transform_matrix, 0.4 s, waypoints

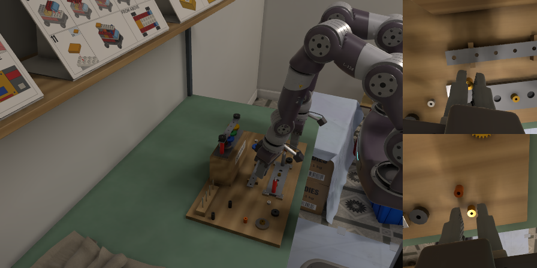R 354 -188 52, 0 0 -100, 2 -100 0, 21. L 420 67 77, 21 -6 -98, -28 -96 0, 11. Base. Camera 253 937 789, 34 -77 -54, -91 -40 -1
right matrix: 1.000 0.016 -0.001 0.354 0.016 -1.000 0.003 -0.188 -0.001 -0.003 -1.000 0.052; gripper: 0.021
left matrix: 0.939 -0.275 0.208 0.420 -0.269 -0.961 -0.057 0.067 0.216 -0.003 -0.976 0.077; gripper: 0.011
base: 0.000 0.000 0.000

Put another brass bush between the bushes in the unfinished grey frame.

right matrix: 1.000 0.016 0.000 0.354 0.016 -1.000 0.003 -0.188 0.000 -0.003 -1.000 0.052
left matrix: 0.978 -0.007 0.210 0.375 -0.007 -1.000 -0.001 0.023 0.210 -0.001 -0.978 0.067; gripper: 0.000
